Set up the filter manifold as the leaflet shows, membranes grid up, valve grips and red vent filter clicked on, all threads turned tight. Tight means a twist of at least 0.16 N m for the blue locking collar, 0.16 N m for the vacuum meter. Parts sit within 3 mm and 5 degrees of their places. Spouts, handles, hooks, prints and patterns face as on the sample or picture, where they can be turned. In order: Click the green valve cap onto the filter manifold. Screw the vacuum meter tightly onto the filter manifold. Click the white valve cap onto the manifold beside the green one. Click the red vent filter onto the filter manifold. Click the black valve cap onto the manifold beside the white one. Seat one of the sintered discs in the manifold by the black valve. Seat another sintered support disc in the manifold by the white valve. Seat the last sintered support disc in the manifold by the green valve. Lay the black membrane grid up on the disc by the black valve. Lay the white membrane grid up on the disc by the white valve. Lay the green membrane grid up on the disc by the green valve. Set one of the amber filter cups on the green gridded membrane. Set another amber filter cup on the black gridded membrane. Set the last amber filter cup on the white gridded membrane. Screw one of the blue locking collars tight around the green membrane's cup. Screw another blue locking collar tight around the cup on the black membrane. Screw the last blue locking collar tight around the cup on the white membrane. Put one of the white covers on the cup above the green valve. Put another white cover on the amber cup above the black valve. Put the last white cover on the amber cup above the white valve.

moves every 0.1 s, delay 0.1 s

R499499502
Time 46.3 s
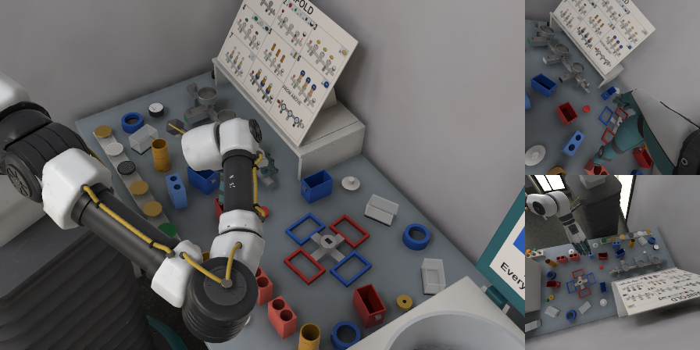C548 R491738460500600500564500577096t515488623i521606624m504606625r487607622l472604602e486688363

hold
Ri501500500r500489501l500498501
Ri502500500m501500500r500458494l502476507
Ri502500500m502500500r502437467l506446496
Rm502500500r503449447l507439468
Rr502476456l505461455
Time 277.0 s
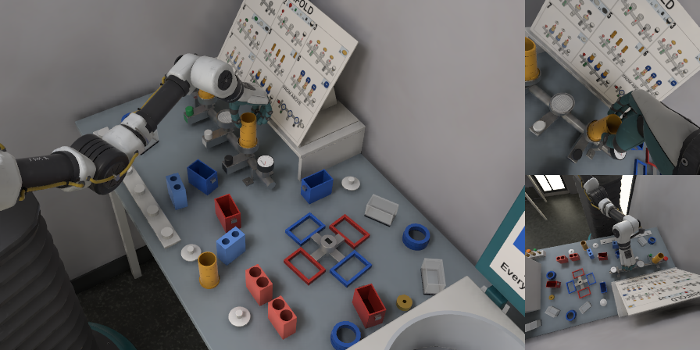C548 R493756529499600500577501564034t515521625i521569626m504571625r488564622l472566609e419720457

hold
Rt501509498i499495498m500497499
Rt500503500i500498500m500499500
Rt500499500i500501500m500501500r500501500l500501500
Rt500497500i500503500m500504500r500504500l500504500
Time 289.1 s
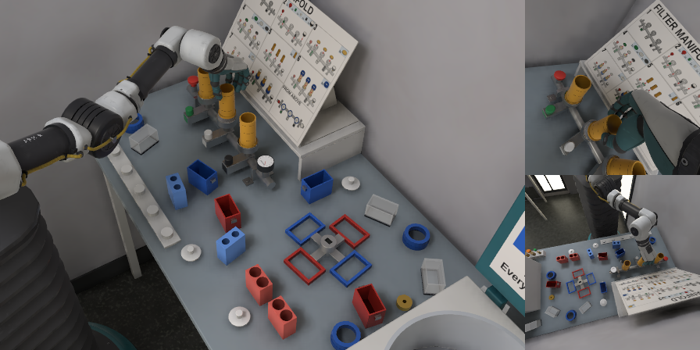C548 R478752551500600500550500587034t515521624i521569625m504571625r488564622l472566610e417706468

R497502502
R497503501
R497504500
R498504500
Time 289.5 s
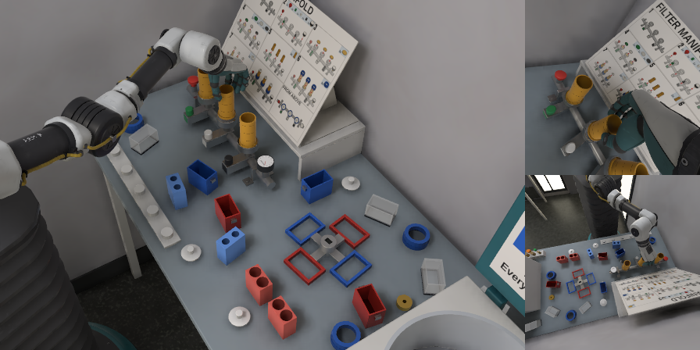C548 R478753552500600500550500587034t515521624i521569625m504571625r488564622l472566610e417705468

R498503500
R499503499
R499504499
hold
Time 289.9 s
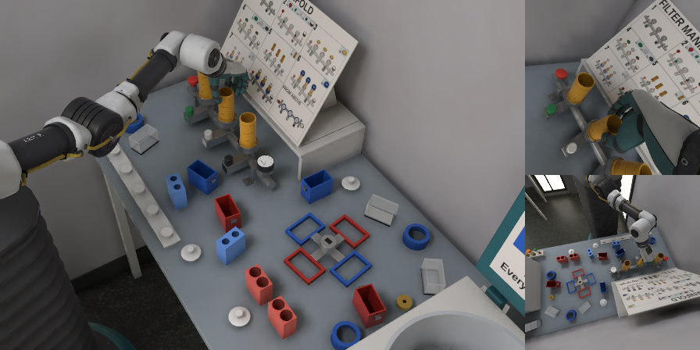C548 R478756552500600500550500587034t515521624i521569625m504571625r488564622l472566610e417706468

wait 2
Rt500506499i500497499m500498499
Rt500501500i500499500m500499500
Rt500498500i500502500m500502500r500502500l500502500
Rt500496500i500504500m500504500r500505500l500505500
Rt500494500i500509500m500507500r500512500l500512500
Rr500512500l500513500
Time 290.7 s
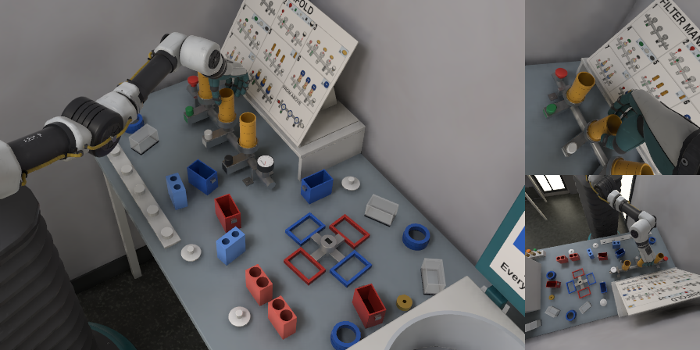C548 R478756552500600500550500587038t515519624i521571625m504573625r488566622l472568610e418705468

Rt500498500i500504500r500509500
hold
Rt500501500
R498497500
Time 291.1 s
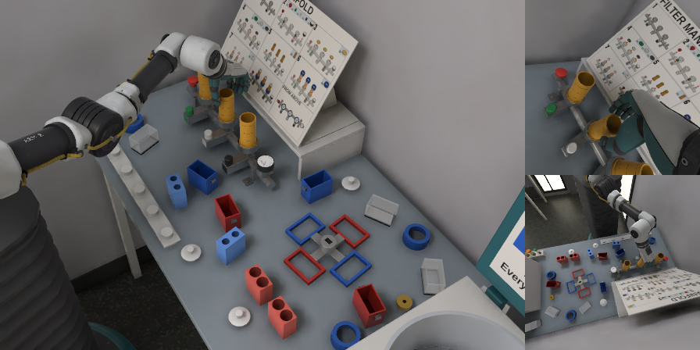C548 R478756552500600500550500587049t515515624i521578625m504578625r488579622l472581610e418705468

R498490499
R499479497
R503472488500502499500
R510469475500506500500
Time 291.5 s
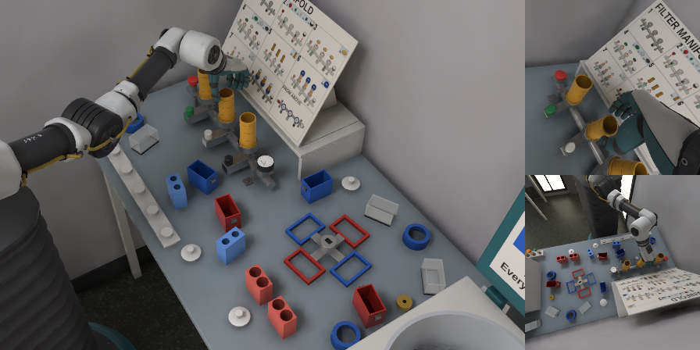C548 R478751551500600500550500586048t515515624i521578625m504578625r488579622l472581610e417706468

R516475461500510500500
R520485452500512500500
R522497448500513500500
R523503448500514500500
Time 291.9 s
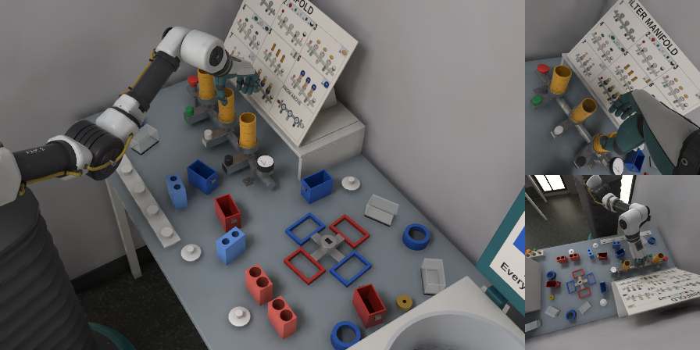C548 R485743535501600500562499578048t515515624i521578625m504578625r488579622l472581610e417715462

R522506449500514500500
R522506449499514500500
R522505449499513500500
R522505448500514500500
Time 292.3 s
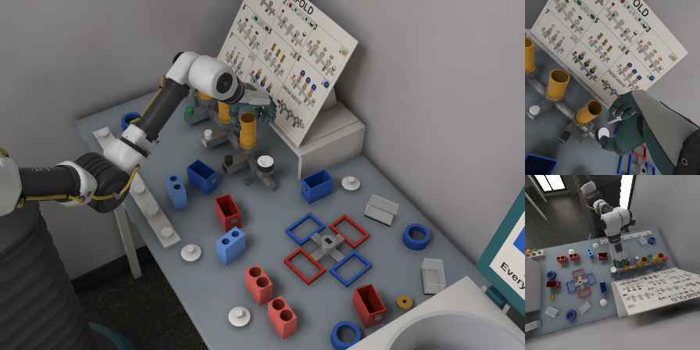C548 R495746513501600500577499564048t515515624i521578625m504578625r488579622l472581610e420726450

R521506449500514500500
R522506449499514500500
R522505449499513500500
R522505449500513500500
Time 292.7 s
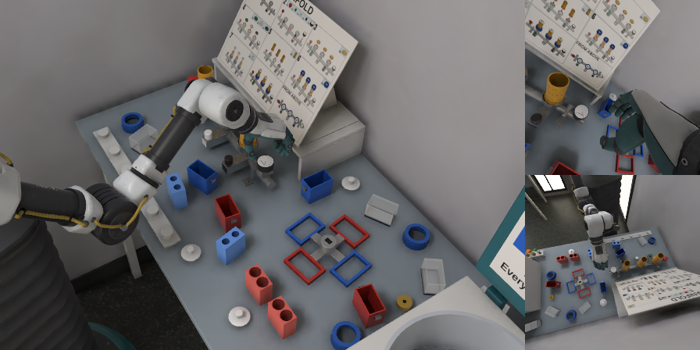C548 R505749492501600500588499548048t515515624i521578625m504578625r488579622l472581610e426732436

R522505449500514500500
R522505449500514500500
R522505450500514500500
R522506449500514500500
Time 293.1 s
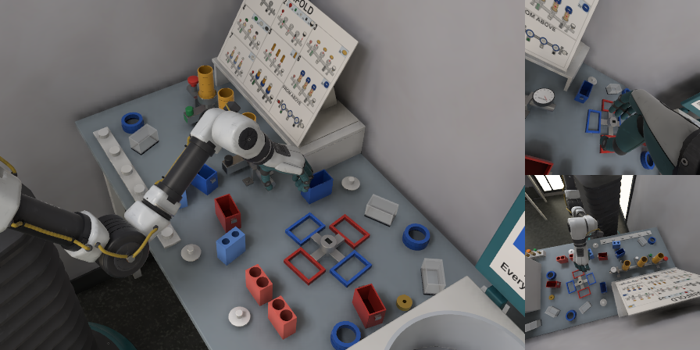C548 R515752470500600501596500529048t515515624i521578625m504578625r488579622l472581610e432735419

R521505449500513500500
R521505448500513500500
R521504450500514500500
R522505449499514500500
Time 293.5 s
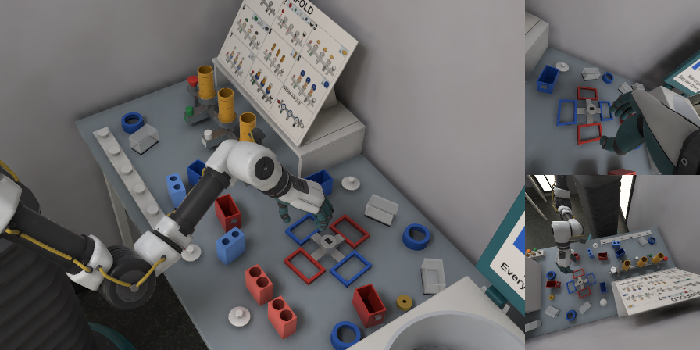C548 R524755448500600501599500510048t515515624i521578625m504578625r488579622l472581610e438733400

R522505449499514499500
R522506449500514499500
R522506450500513500500
R522508449500514500500
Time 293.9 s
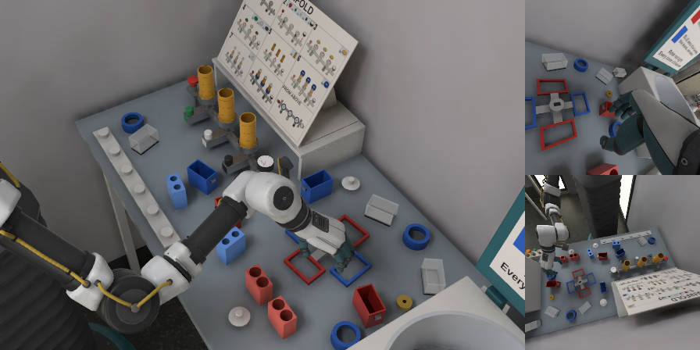C548 R534758427500600501599500490048t515515624i521578625m504578625r488579622l472581610e443727385

R520514452500514500500
R518523456500514500500
R516532464499511500500
R511540476499507499500
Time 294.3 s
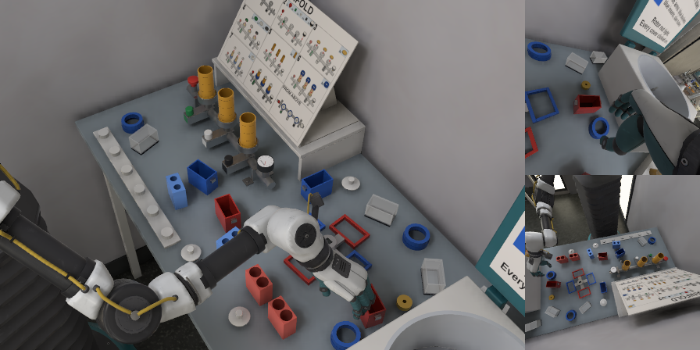C548 R543766407500600501596501470048t515515624i521578625m504578625r488579622l472581610e445722378

R505540486499504499500
R501532495
R499520500
R498511501
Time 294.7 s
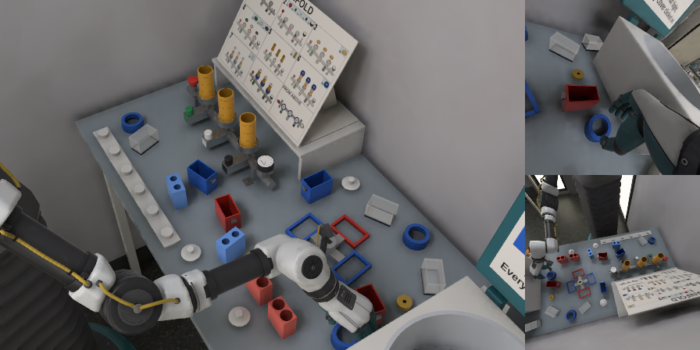C548 R545781402500600500594500466048t515515624i521578625m504578625r488579622l472581610e445725384

R499504500
hold
R499499501
hold
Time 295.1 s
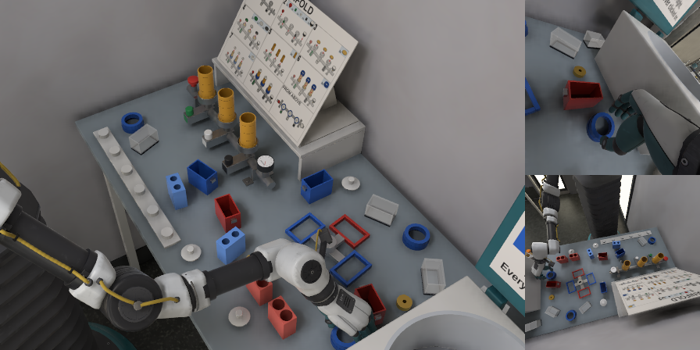C548 R545784402500600500594500466048t515515624i521578625m504578625r488579622l472581610e444726386

hold
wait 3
R498497501
hold
hold
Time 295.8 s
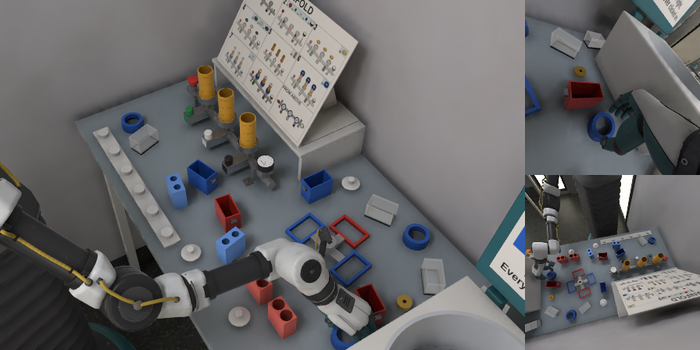C548 R545784402500600500594500466048t515515624i521578625m504578625r488579622l472581610e444726386

R499498500
hold
Rt500494500i500506500m500506500r500506500l501506500
Rt500488500i500512500m500512500r500512500l501511499
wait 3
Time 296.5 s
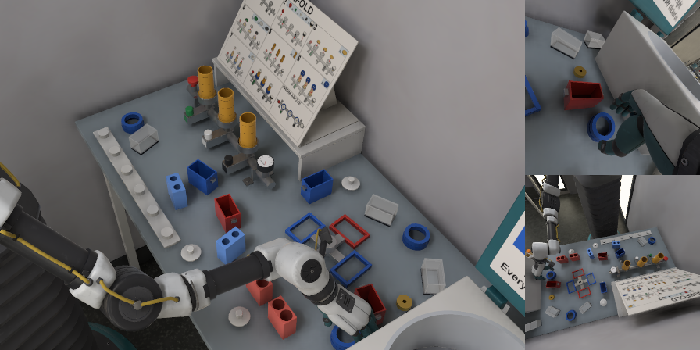C548 R545784402500600500594500466068t515506624i521588625m504588625r488589622l473591609e444726386

Rl499502499
R498499500
R499502500
R499507500
R499509501
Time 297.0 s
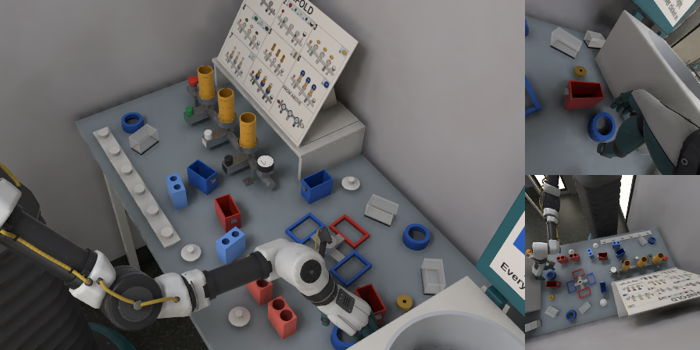C548 R545785402500600500594500466072t515503624i521590625m504590625r488591622l473589609e444726387

R498511500
R498509500
R498507500
R499502500500500500500
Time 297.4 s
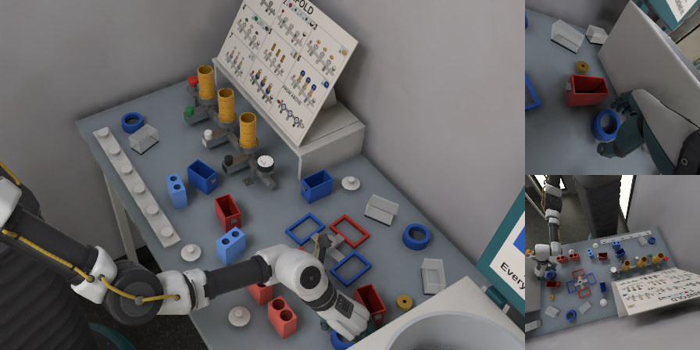C548 R545790402500600500594500466072t515503624i521590625m504590625r488591622l473589609e444727390

hold
hold
R498498500
Rt500506500i500495500m500495500r500496500l500497500
Rl500497500
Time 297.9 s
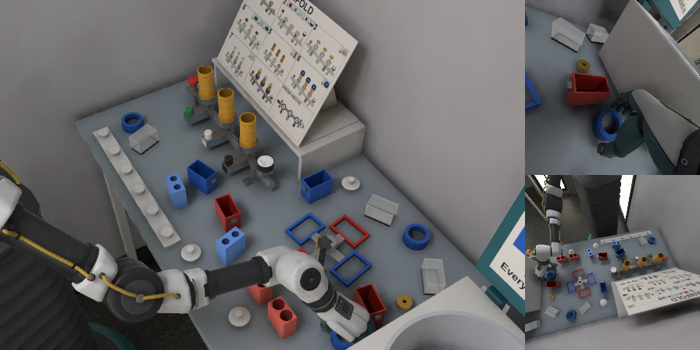C548 R545791402500600500594500466072t515503624i521590625m504590625r488590622l473589609e444727391

Ri500495500m500495500r500496500l499498500
Rt500505500i500495500m500495500r500496500l499502499
Rt500505500i500495500m500495500r500496500l499503498
Rt500505500i500495500m500495500r500495500l499504498
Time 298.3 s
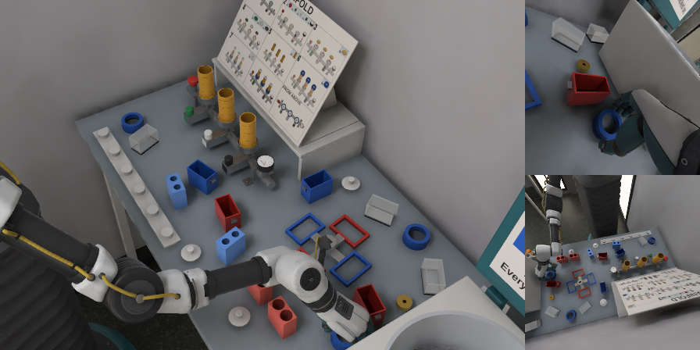C548 R545791402500600500594500466058t515510624i521583625m504583625r488585622l473582611e444727390

Rt500499500i499500500m500495500r500495500l499508498
Rt500502500i500499500m501500500r500494500
Rt500508500i500496500m501500500
Rt501515499i500493500m500499500
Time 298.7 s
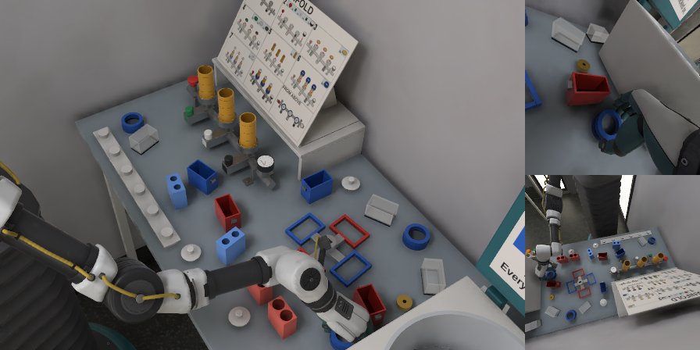C548 R545791402500600500594500466056t515510624i521582625m504581625r488578622l473589609e444727390

Rt501516498i500492499m500497499
R499495500i499491499m500495499r500498500
R499491500i499490499m500494499
R499483500
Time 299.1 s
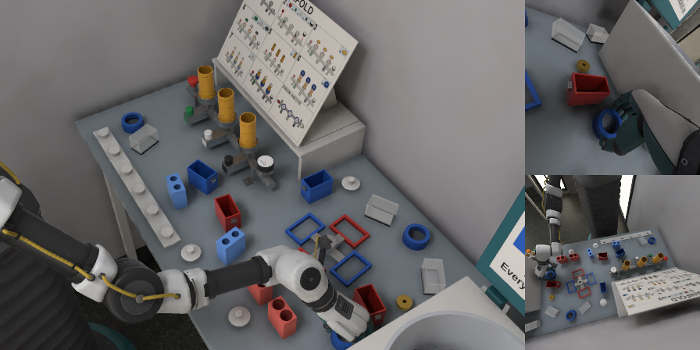C548 R545790402500600500594500466053t515513624i521582625m504582625r488576622l472590609e444727390

R498475501
R497465504500498500500
R494461507500494500500
R494465510500489500500
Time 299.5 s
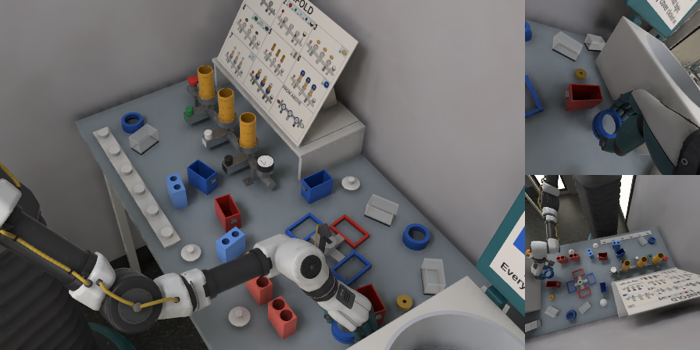C548 R545779403500600500595500468053t515513624i521581625m504581625r488575622l472590609e444726385

R494472510500484500500
R494476511501482501500
R492477513501481501500
R492479515500481500500
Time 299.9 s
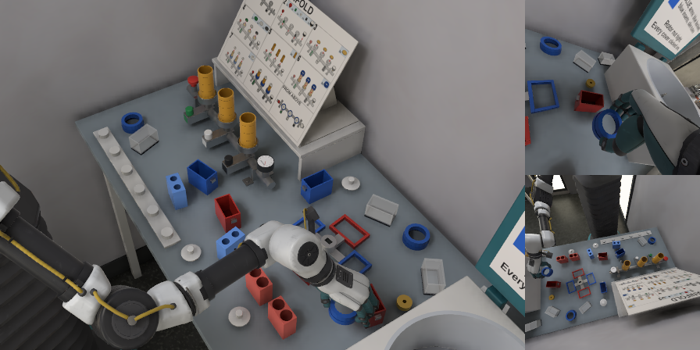C548 R543768408500600500599500490053t515513624i521581625m504581625r488575622l472590609e445721375

R491480516500482500500
R491481517500482500500
R490482518500481500500
R490484518500481500500
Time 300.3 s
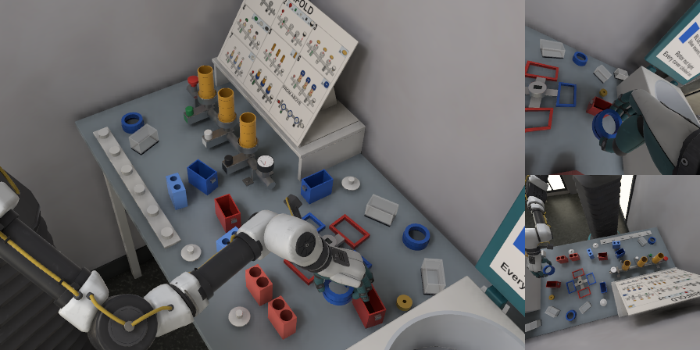C548 R539761414500600500599500517053t515513624i521581625m504581625r488575622l472590609e446716368

R490485518501482500500
R490485520501482500500
R490485520500482500500
R489486520500481500500
